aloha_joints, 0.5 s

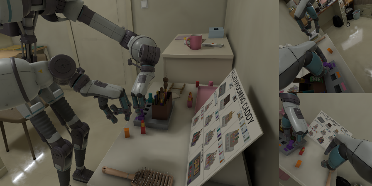R joints 30 65 -34 128 22 -54 51, 591 -274 154, 22 4 -97, 96 17 22, 13, tips 22 35 154, 23 82 155, 9 54 93. L joints 68 27 -69 97 73 -62 -31, 605 -88 82, 0 2 -100, -1 100 2, 10, tips 22 -37 153, 24 -80 154, 9 -55 79. Torso joints 518. Base. Camera 864 -794 528, -31 84 -44, 95 31 -7
[1.180, 0.470, -1.203, 1.684, 1.279, -1.090, -0.549, 0.09, 0.022, -0.037, 0.153, 0.024, -0.080, 0.154, 0.009, -0.055, 0.079, 0.524, 1.126, -0.595, 2.243, 0.387, -0.944, 0.882, 0.11, 0.022, 0.035, 0.154, 0.023, 0.082, 0.155, 0.009, 0.054, 0.093, 0.518, 0.000, 0.000, 0.000]

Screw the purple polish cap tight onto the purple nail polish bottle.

[0.976, 0.438, -1.089, 1.904, 0.486, -1.253, 0.527, 0.09, 0.022, -0.036, 0.153, 0.024, -0.079, 0.154, 0.009, -0.054, 0.085, 0.524, 1.126, -0.595, 2.242, 0.387, -0.945, 0.881, 0.11, 0.022, 0.035, 0.154, 0.023, 0.083, 0.155, 0.009, 0.054, 0.093, 0.518, 0.000, 0.000, 0.000]
